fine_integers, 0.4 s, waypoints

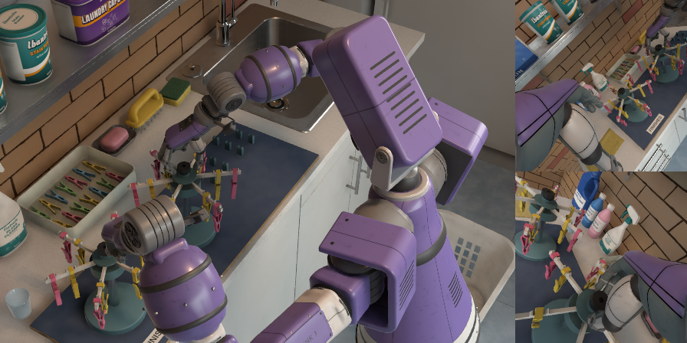R 529 -43 229, 0 -1 -100, 81 59 -1, 38, tips 15 20 124, 24 73 125, 7 73 125, -10 40 66. L 328 398 450, 0 0 -100, -92 39 0, 90, tips 15 6 124, 23 -99 125, 6 -99 125, -10 -40 66. Base. Camera -263 1072 1477, 35 -65 -68, -88 -48 1
52858,-4316,22920,14153,27976,-196,3847,1497,1995,12438,2352,7340,12543,657,7345,12508,-997,4003,6587,32830,39838,44984,-17337,26193,-40,9006,1523,570,12402,2350,-9937,12531,620,-9934,12504,-985,-4046,6601,0,0,0

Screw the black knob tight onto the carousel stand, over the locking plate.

53000,-4338,22857,3606,31187,-164,3883,1483,2009,12438,2367,7417,12539,659,7351,12504,-996,4020,6549,32851,39887,44918,-17345,26200,-17,9016,1519,561,12405,2352,-9902,12570,614,-9961,12574,-984,-4060,6631,3,-9,1
